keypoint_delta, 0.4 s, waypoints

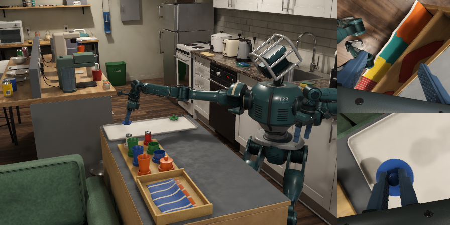R -260 715 1983, -34 94 -3, -8 0 100, 16. L 582 648 1504, -12 99 0, -75 -9 -65, 80. Base. Camera 811, -1 32 95, 100 2 0

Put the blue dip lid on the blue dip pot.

R589463413509500495502500461 L500500500 B500500500
